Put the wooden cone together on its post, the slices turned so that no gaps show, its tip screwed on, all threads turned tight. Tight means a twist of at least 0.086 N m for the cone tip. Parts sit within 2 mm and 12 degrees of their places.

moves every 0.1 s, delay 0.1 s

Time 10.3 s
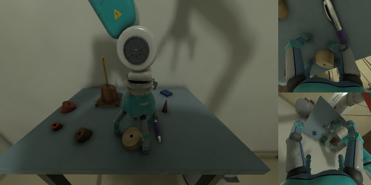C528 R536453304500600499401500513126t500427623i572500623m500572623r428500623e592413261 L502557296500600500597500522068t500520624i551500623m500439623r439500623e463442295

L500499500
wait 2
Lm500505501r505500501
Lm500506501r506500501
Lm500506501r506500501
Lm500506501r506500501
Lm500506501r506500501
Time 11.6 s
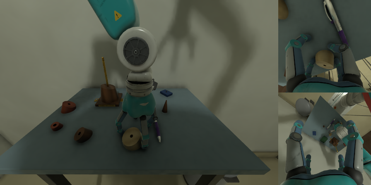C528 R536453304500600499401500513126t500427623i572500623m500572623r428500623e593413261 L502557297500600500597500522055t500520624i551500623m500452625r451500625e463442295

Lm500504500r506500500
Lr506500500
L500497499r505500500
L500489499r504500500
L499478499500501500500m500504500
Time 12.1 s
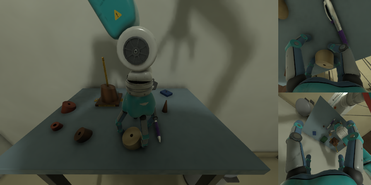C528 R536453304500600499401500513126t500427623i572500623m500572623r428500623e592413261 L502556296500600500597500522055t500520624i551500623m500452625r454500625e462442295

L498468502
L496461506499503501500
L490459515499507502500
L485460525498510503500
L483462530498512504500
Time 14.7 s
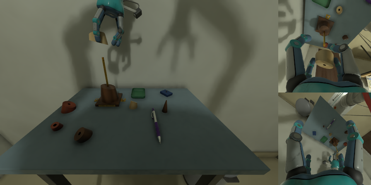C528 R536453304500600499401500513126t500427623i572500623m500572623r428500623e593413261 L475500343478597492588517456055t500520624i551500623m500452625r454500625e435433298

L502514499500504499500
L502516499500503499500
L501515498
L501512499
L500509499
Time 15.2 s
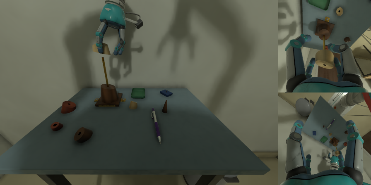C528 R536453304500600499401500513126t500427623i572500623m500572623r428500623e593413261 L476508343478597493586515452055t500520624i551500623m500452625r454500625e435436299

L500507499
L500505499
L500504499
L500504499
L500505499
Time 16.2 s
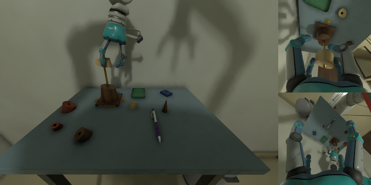C528 R536453304500600499401500513126t500427623i572500623m500572623r428500623e592413261 L476520342478597493586515451055t500520624i551500623m500452625r454500625e436442302

L500527500e504513503
L500527499e506514504
L500526499e504514503
L500523499
L500518499
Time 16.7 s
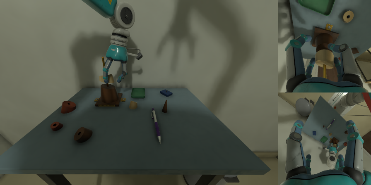C528 R536453304500600499401500513126t500427623i572500623m500572623r428500623e593413261 L476536342478597492586515451055t500520624i551500623m500452625r454500625e438450304

L500511500
L500506500
L500502499
hold
L499499499
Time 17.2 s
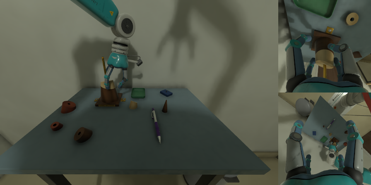C528 R536453304500600499401500513126t500427623i572500623m500572623r428500623e592413261 L476541343479597493586515451055t500520624i551500623m500452625r454500625e439454305

hold
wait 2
Lt500502500i502500500m500502500r501500500
Lt500515504i514500500m500495501r491500501
Lt500533505i526500496m500485501r473500497
L500499499t500543501i534500491m500479499r461500490
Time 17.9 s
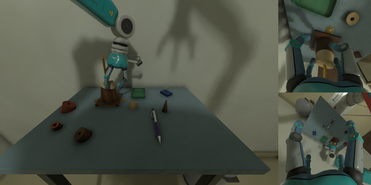C528 R536453304500600499401500513126t500427623i572500623m500572623r428500623e592413261 L476541343479597493586515451065t500528626i559500624m500450626r449500626e439454305

Lt500537496i529500488m500480497r465500487
Lt500523495i520500489r478500489
Lt500511496i511500492r489500493
Li506500495r492500494
Lt500501499r493500495
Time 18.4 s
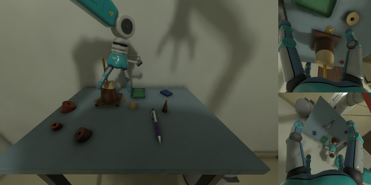C528 R536453304500600499401500513126t500427623i572500623m500572623r428500623e592413261 L476541342479597493586515451126t500572624i594500611m500428623r410500613e439454305

L500495499501496500500t500491500m500508500
L500488499502490499500t500487500i501500499m500512500
L500480500502482499500t500488500m500511500
L500472500503475498500t500491499m500510499
L499467499503469499500t500494500m500504500
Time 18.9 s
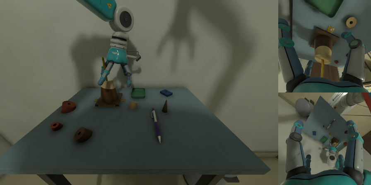C528 R536453304500600499401500513126t500427623i572500623m500572623r428500623e592413261 L476535343481598491594515470107t500560623i596500608m500439624r405500609e438451304

L499464499503466499500t500495500m500504500
L499463499502464499500t500504501m500503501
L500463499502463499500t500500501i499500501m500510500r501500500e496477492
L498466498501464500500t500498500i501500500m500502500r499500499
L494471497500466500500t500497500i500500501m500503500
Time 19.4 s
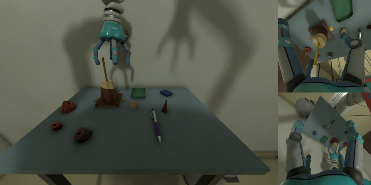C528 R536453304500600499401500513126t500427623i572500623m500572623r428500623e592413261 L476517343491599487593513535096t500557624i596500609m500448624r406500611e434439301

L487481494500468500500t500498499m500497499r498500498
L481493491500472501500i499500500r497500497
L473506488499475501500r497500497
L466517486499478500500i502500498m500499500r498500498
L461524484498479501500e463504495
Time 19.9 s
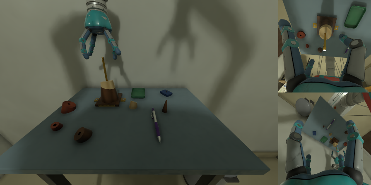C528 R536453304500600499401500513126t500427623i572500623m500572623r428500623e592413261 L466513338498599484561514578095t500554623i593500611m500446623r407500611e424432297

L459528483498480501500e463508495
L459528483499481501500r498500498e460512493
L458529482498481501500e458517492
L458529482498481501500r498500498e461518491
L458529483498481501500r496500496e463519489
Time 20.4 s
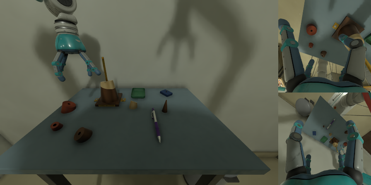C528 R536453304500600499401500513126t500427623i572500623m500572623r428500623e593413261 L444529329504598481527517595095t500554623i595500610m500446623r408500612e403437293

L467528486498483501500e471519491
L479528491498485501500e485518498
L491523496498488501500
L497516499499492501500
L499509499500496501500
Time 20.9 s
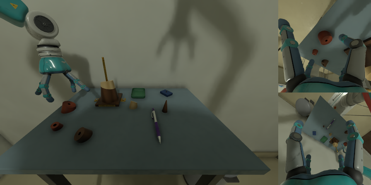C528 R536453304500600499401500513126t500427623i572500623m500572623r428500623e593413261 L431544324508597479500521598095t500554623i595500610m500446623r408500612e391446290

hold
hold
L501498499500500500500
hold
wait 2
L500504501500502500500t500492500i501500499m500509500
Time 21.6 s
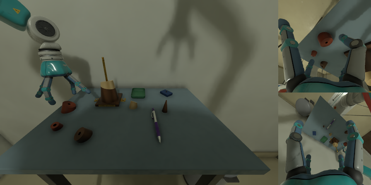C528 R536453304500600499401500513126t500427623i572500623m500572623r428500623e593413261 L431546324508597479497521598095t500554623i595500610m500446623r408500612e391447291

L500509502500504500500t500488500m500512500
L499514501m500512500
L499516500t500493500m500512500
L500515499m500512500
L500510500t500494500m500512500
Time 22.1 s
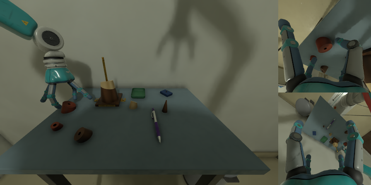C528 R536453304500600499401500513126t500427623i572500623m500572623r428500623e593413261 L431553325507597478501522598069t500542623i594500610m500460623r408500612e393451293

L500505500t500489500m500512500
L500502499t500488500m500512500
L500500499t500488500i502500498m500505500
Lt500490500m500505500
Lt500499499m500503499
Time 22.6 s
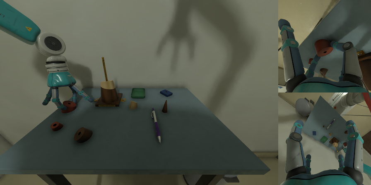C528 R536453304500600499401500513126t500427623i572500623m500572623r428500623e593413261 L431555325507597479501521598042t500529623i594500610m500473624r408500612e394453294

Lt500498499i501500499m500510497r497500497
Lt500495497i499500501m500515494r499500499
Lt500491497i496500503m500515494r502500502
L500497499500501500500i494500504r504500503
L502489500500505499500t500490496i494500504r504500503
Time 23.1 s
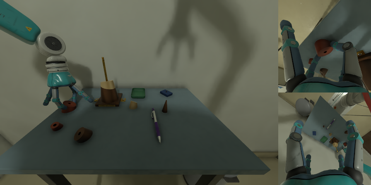C528 R536453304500600499401500513126t500427623i572500623m500572623r428500623e593413261 L431555325507597479501521598040t500529623i591500613m500476623r410500614e394453294

L504478501501509499500i494500504r504500503
L506465502501514498500i494500504r504500502
L507456502501519497500
L508450502501522497500t500490497i494500503r502500501
L509447503501523497500r505500503e501477491
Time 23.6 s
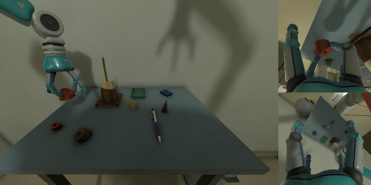C528 R536453304500600499401500513126t500427623i572500623m500572623r428500623e593413261 L434539326505598478526520595039t500528623i583500618m500476623r416500618e392447292

L511448504501524497500i496500502r506500503e504480494
L512451505500526496500i495500502r505500503e506483496
L516457506500528496500e510488501
L520464507500530496500r503500501e515492505
L524470510500533495500r501500500
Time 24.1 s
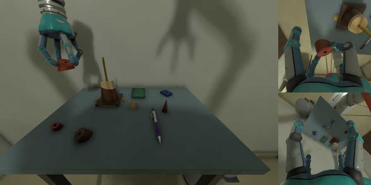C528 R536453304500600499401500513126t500427623i572500623m500572623r428500623e593413261 L441514329501598478569515571039t500528623i576500621m500476623r421500621e395437289

L527474511499535495500
L528477511499536495500r502500500
L529478512499536494500
L529479512498536494500
L528480511498536495500
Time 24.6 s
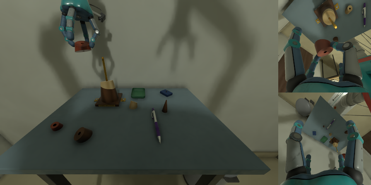C528 R536453304500600499401500513126t500427623i572500623m500572623r428500623e592413261 L456501336496597477599507512039t500528623i575500622m500476623r425500622e407437295

L525482510498531495500e531501509
L521485508498525496500
L514489505499517497500
L507494502500510498500
L503497500500505499500
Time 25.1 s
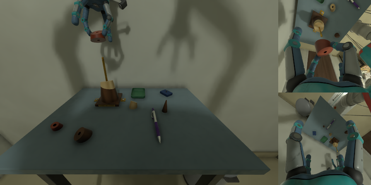C528 R536453304500600499401500513126t500427623i572500623m500572623r428500623e592413261 L467493340491597477594500466039t500528623i575500622m500476623r425500621e422438299

L501498500
hold
hold
hold
L499505498
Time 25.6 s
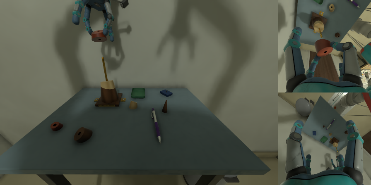C528 R536453304500600499401500513126t500427623i572500623m500572623r428500623e593413261 L468493341491597477593500463039t500528623i575500622m500476623r425500621e423438300

L499513498
L499519499501501499500
L499520499
L499518499
L500515499
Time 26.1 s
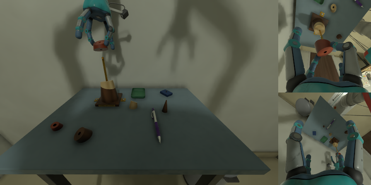C528 R536453304500600499401500513126t500427623i572500623m500572623r428500623e593413261 L467502340492597478593499462039t500528623i575500622m500476623r425500621e421441301

L500511499
L500507499
L500505499
L500504499
L500504499
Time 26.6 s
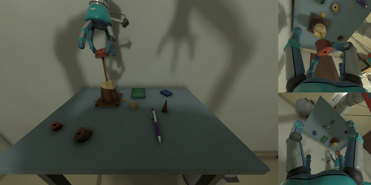C528 R536453304500600499401500513126t500427623i572500623m500572623r428500623e593413261 L467508341492597478593499462039t500528623i575500622m500476623r425500621e421444302

L500505499
L500508499
L500512499
L500518499
L500524499
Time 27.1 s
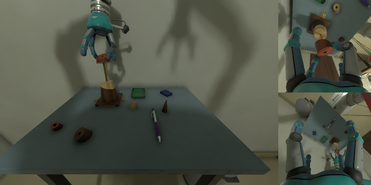C528 R536453304500600499401500513126t500427623i572500623m500572623r428500623e592413261 L467513340492597477593499462039t500528623i575500622m500476623r425500621e420446302

L500527500e501511502
L500525500e502510502
L500521499
L499516499
L500511500
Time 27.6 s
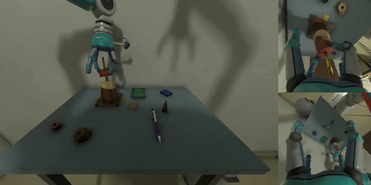C528 R536453304500600499401500513126t500427623i572500623m500572623r428500623e592413261 L468527340492597477593499462039t500529623i575500622m500476623r425500621e421452304

L500506500
L500502500
L499500500501500500500
hold
hold
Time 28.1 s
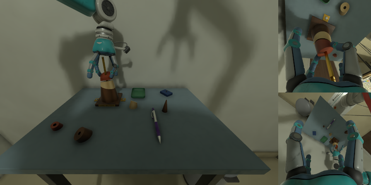C528 R536453304500600499401500513126t500427623i572500623m500572623r428500623e592413261 L467530340492597478593499462040t500529623i575500622m500476623r425500621e422455304

hold
Lt500495498m500506498
Lt500499500m500501500
Lt500501500m500498500
L500499499t500502500m500497500
Lt500503500m500496500
Lt500505500i506500497m500493500r494500497
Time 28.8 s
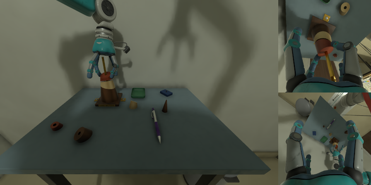C528 R536453304500600499401500513126t500427623i572500623m500572623r428500623e592413261 L467530341492597478593499462044t500531623i575500622m500474623r425500621e422455304

L500498499t500504500i511500494m500493500r490500495
Lt500501500i515500491r486500492
L500496499t500501500i512500493m500495500r485500491
L500488499t500509500i508500495m500488500
L500477498t500516500i506500495m500482500r492500494
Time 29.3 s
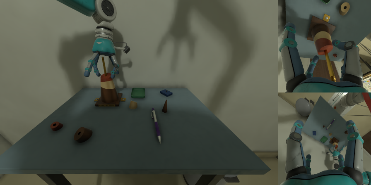C528 R536453304500600499401500513126t500427623i572500623m500572623r428500623e592413261 L467530340492597478593499462055t500535623i588500614m500467623r412500615e421454304

L500468495i505500496
L499466490501501500500
L496476476502502499500
L494491462504503498500e471480487
L493504451505503497500e468483485
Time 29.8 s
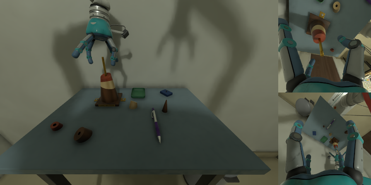C528 R536453304500600499401500513126t500427623i572500623m500572623r428500623e592413261 L467516335492598480592499461088t500551623i596500609m500449623r404500609e416446301

L493510446505504497500
L492513444505504498500
L492513445506504498500
L493516448505504497500
L494520453505504497500e491501495
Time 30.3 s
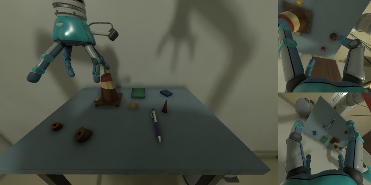C528 R536453304500600499401500513126t500427623i572500623m500572623r428500623e593413261 L463522308496600491589499454089t500551623i596500609m500449623r404500609e401439293

L495530465504504498500e499506502
L497537478504503499500e505518510
L499539490503502499500e508524513
L500536497502502499500e508523512
L499525499
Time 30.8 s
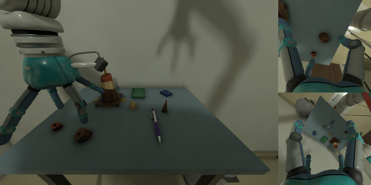C528 R536453304500600499401500513126t500427623i572500623m500572623r428500623e593413261 L461539292500600499586500449089t500551623i596500609m500449623r404500609e400446296

L499514499
L500505500
hold
hold
hold
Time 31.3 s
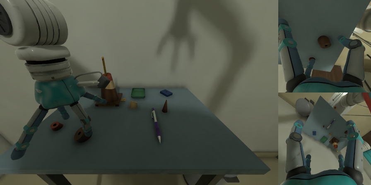C528 R536453304500600499401500513126t500427623i572500623m500572623r428500623e592413261 L461547292500600499585500448089t500551623i596500609m500449623r404500609e402451298

L500499499
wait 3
L501503499t500491500m500509500
L502509498t500487500m500512500
L502515499m500512500
L501517499t500489499m500512500
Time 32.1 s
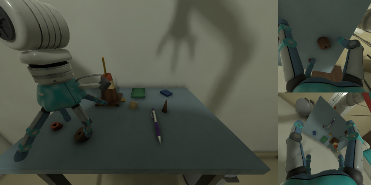C528 R536453304500600499401500513126t500427623i572500623m500572623r428500623e592413261 L461549291500600500585500448076t500544624i596500609m500455623r404500609e403453299

L500514499t500488500m500512500
L500510499t500488500m500512500
L500506499501500500500t500488500m500512500
L500503500m500512500
Lt500495500m500505500
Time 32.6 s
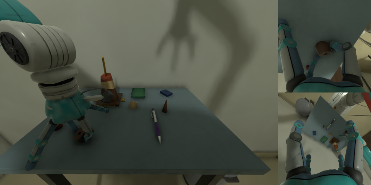C528 R536453304500600499401500513126t500427623i572500623m500572623r428500623e592413261 L462556291500600500585500448041t500526623i596500609m500471623r404500609e404458301

Lt500498499m500502499
L500499499t500495498i499500501m500507497r501500501
Lt500491496i496500503m500512495r504500503
Lt500490496i494500505m500514495r505500504
Lr505500504
L500497499500499500500i495500504r505500504
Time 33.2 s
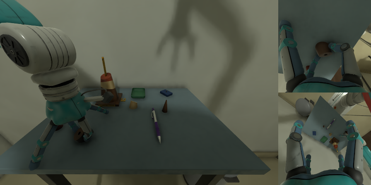C528 R536453304500600499401500513126t500427623i572500623m500572623r428500623e592413261 L462557291500600500585500448034t500523623i592500612m500475623r408500611e404459301

L499489499501493499500i495500504r505500504
L499479500502486499500i494500504r506500504e494486495
L500470501502478499500i495500504r506500504e492480493
L501464503502471498500r506500503e489479490
L501466510503466497500i497500502r506500503e488481489
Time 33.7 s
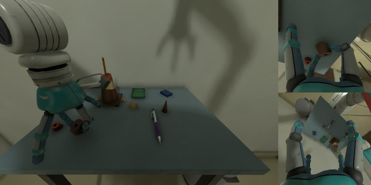C528 R536453304500600499401500513126t500427623i572500623m500572623r428500623e592413261 L462547292501600503596500472034t500523623i585500617m500475623r415500617e402454299

L501470516503464497500i498500501r506500503
L502473520503463496500
L503474521503463496500r504500502
L503475521502463495500i498500501r504500502
L503475522502463494500e497488494
